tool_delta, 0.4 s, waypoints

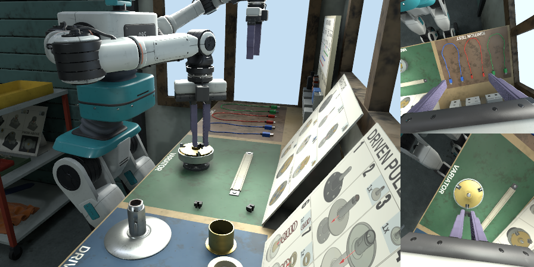R 0 318 798, 0 100 -1, 99 0 15, 17. L 206 136 1254, 0 100 0, 33 0 94, 128. Base. Camera 1217, 0 35 94, 100 0 0

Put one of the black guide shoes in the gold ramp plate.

R518498509500501497483 L500500501 B500500500
